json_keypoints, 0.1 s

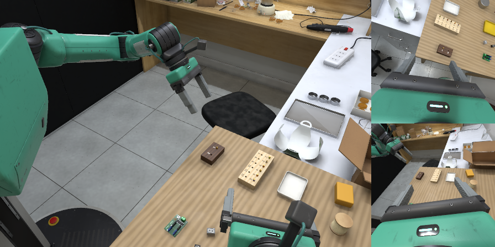R 636 -281 217, 30 88 -38, 95 -33 -1, 110. L 583 130 134, 46 -39 -80, -55 -83 8, 91. Camera 475 -535 640, 7 75 -66, 99 -10 -1
{"right": {"points": [600.1, -386.2, 262.6, 574.4, -259.8, 218.0, 697.3, -302.2, 216.7]}, "left": {"points": [527.8, 176.8, 229.8, 552.4, 84.4, 138.5, 613.7, 176.4, 129.3]}}

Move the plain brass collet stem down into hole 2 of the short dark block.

{"right": {"points": [599.9, -386.4, 262.6, 574.3, -260.0, 218.0, 697.2, -302.4, 216.8]}, "left": {"points": [529.5, 121.0, 208.2, 558.9, 37.4, 110.0, 610.8, 135.4, 104.9]}}
